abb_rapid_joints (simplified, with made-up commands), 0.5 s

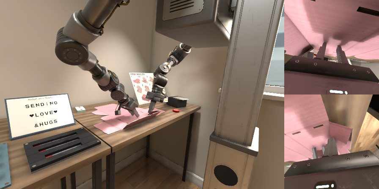R joints 58 29 -115 107 -31 -29 60, 328 -91 42, 1 40 -92, -100 3 0, 0. L joints 52 17 -108 81 -20 -6 46, 400 -30 18, -2 -65 -76, 100 -3 1, 34. Torso joints 916. Base. Camera -147 540 299, 64 -74 -19, -75 -66 5
T_ROB_R: MoveAbsJ [57.9,29.3,-115.5,107.2,-30.6,-28.7,59.9], v10, fine, tool0;
T_ROB_R: g_MoveTo 0.0;
T_ROB_L: MoveAbsJ [51.7,17.0,-108.1,80.7,-19.9,-5.5,46.3], v10, fine, tool0;
T_ROB_L: g_MoveTo 33.6;
Set_torso [916.3];
Set_base [0.0,0.0,0.0];

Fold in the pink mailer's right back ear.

T_ROB_R: MoveAbsJ [69.1,27.8,-119.6,95.2,-36.1,-10.1,40.6], v200, fine, tool0;
T_ROB_L: MoveAbsJ [51.2,16.2,-108.5,79.3,-20.1,-5.6,46.2], v20, fine, tool0;
T_ROB_L: g_MoveTo 34.6;
Set_torso [914.2];
